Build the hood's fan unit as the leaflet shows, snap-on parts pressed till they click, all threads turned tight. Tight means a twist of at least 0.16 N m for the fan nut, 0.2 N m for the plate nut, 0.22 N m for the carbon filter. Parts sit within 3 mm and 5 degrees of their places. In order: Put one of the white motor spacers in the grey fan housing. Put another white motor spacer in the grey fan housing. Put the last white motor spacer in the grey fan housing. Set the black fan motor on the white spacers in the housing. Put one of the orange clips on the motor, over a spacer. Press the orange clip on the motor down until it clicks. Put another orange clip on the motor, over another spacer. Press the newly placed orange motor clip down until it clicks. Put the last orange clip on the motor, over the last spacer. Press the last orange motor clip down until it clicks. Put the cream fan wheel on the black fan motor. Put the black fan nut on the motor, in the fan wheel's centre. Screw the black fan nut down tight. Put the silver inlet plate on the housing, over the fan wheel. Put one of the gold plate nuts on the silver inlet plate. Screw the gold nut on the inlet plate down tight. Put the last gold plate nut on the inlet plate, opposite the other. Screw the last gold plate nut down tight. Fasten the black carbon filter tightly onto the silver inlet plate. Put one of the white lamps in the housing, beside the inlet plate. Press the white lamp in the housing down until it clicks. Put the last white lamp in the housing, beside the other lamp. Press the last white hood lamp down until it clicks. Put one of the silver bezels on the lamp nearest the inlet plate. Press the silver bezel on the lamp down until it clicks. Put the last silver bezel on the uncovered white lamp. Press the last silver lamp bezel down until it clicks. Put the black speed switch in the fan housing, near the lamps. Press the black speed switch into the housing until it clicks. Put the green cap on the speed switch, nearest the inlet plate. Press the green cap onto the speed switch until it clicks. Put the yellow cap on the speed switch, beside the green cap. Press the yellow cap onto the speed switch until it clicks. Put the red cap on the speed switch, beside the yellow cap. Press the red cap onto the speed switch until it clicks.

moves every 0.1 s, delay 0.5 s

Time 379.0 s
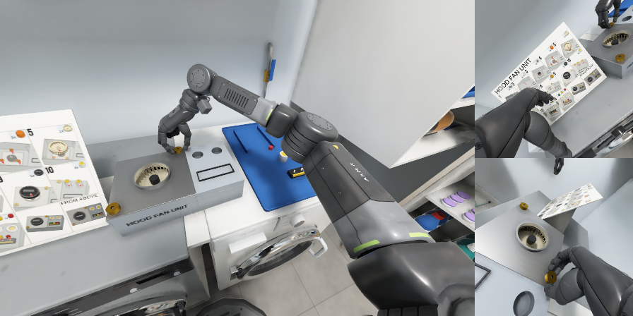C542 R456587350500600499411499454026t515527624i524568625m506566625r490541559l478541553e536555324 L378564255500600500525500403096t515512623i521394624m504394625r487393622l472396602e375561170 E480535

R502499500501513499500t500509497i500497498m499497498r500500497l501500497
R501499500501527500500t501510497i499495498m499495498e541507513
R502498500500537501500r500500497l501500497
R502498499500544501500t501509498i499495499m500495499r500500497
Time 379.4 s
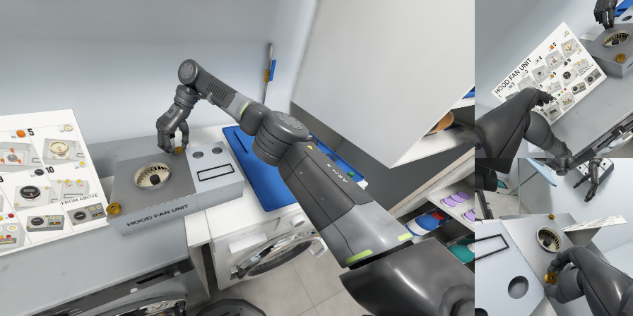C542 R456587350500600499432499426020t515528625i523563626m507564625r490540566l479539560e525553320 L378564256500600500525500403096t515512623i521394624m504394625r487393622l472396602e376561170 E480535

R502498499500549501500r500500497l500500498e548497507
R502498499500552500500r500500497l500500498
R502498499500551501500
R502499499500550501500m500494498r500501497l500501498
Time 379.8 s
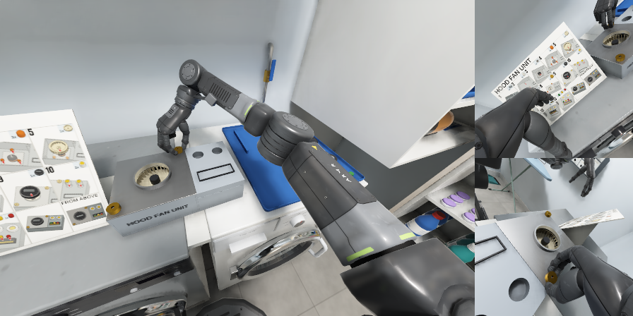C542 R456588351501600500414501449019t515531624i524563625m506564624r490540563l479539557e537555324 L378564256500600500525500403096t515512623i521394624m504394625r487393622l472396602e375561170 E480535

R502499499500550501500
R502499499500549500500
R502499499500551500500r499501499l500501498
R501499499500556499500
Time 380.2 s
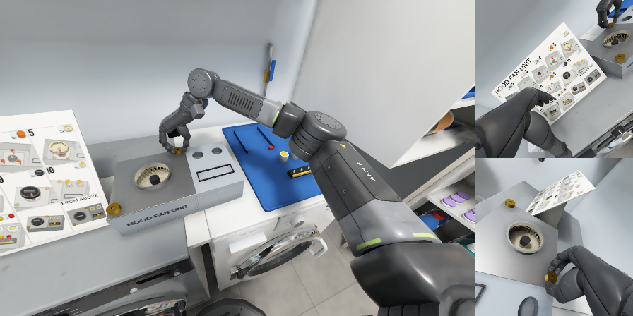C542 R456588350501600500400501503018t515531624i524563625m506565625r491540560l479539554e553553325 L378564256500600500525500403096t515512623i521394624m504394625r487393622l472396602e375562170 E480535

R501499499500561499500
R501499499500562499500i499494498r500501499l500501499e449484490
R502499499501563499500
R502499499500563499500
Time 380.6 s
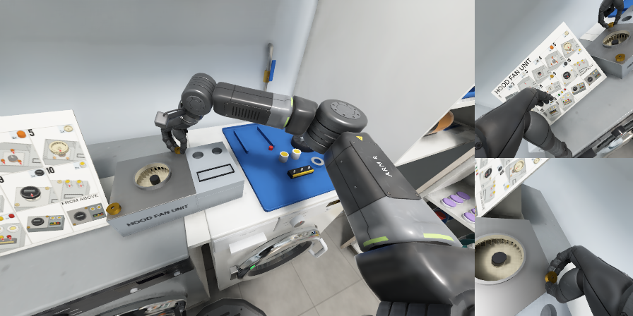C542 R456588350500600499423500563018t515531624i524564625m506565625r491541557l479540553e553545324 L378564256500600500525500403096t515512623i521394624m504394625r487393622l472396602e375561170 E480535

R502499499500563499500
R501499499500562499500e438506476
R502499498500551498500t500505499i499497500m500497499
R502499498500529499500t500501500i500500501m500501500
